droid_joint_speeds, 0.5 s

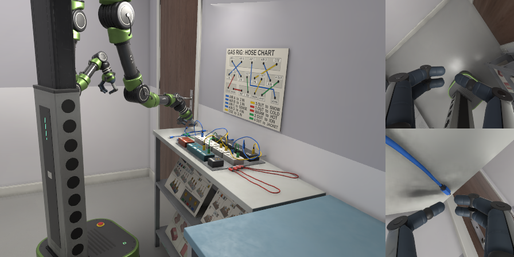R joints -12 14 70 -32 -50 -62, 685 -94 879, 58 41 -71, -31 91 28, 16, tips 0 -17 130, 12 16 130, -12 16 130. L joints 26 -14 141 27 -109 100, 358 341 1059, 11 33 -94, 48 -84 -24, 16, tips 0 17 130, 12 -16 131, -12 -16 130. Torso joints 744. Base. Camera -699 -1442 1334, 71 66 -24, 69 -72 3

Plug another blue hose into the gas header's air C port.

[-0.01, 0.04, -0.15, -0.06, 0.05, 0.09, 0.87, 0.000, 0.000, 0.000, 0.000, 0.000, 0.000, 0.000, 0.000, 0.000, 0.00, 0.00, 0.00, 0.00, 0.00, 0.00, 0.87, 0.000, 0.000, 0.000, 0.000, 0.000, 0.000, 0.000, 0.000, 0.000, 0.000, 0.000, 0.000, 0.000]
